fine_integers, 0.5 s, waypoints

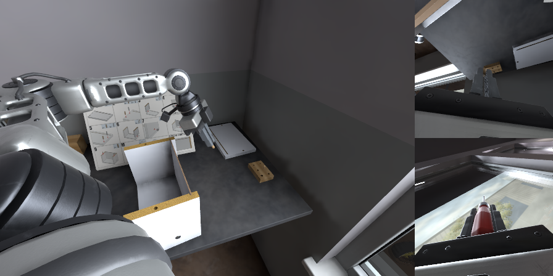R 271 -397 1044, -4 -71 70, -46 -61 -64, 27. L 407 364 993, 29 -30 -91, 87 49 12, 6. Base. Head 46 35. Camera 101 63 1310, 57 58 -58, 71 -70 0
27138,-39687,104366,2013,-10445,24691,2676,40736,36398,99320,14024,23289,-1474,625,0,0,0,7948,6162

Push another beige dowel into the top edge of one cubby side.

27149,-39692,104371,2023,-10449,24691,1674,28825,44156,104325,21874,18483,168,15,-9,-1,1,7936,6164
